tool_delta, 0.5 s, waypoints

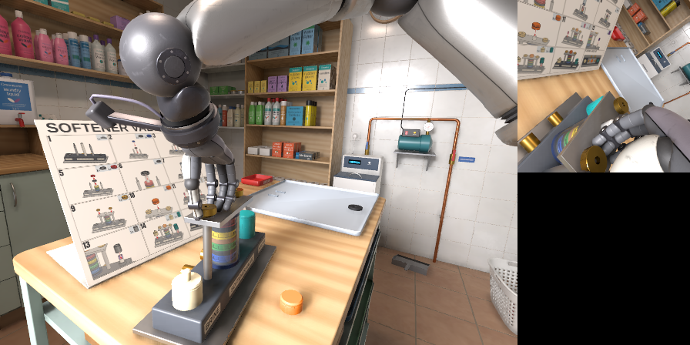R -71 120 344, 0 100 -1, 32 1 95, 28, tips 13 19 104, 18 59 105, 4 59 105, -10 59 103. Base. Camera 271, 0 19 98, 100 -3 0

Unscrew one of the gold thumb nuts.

R499499500500500528479t500509499i500492499m500494500r500491500 B500500500
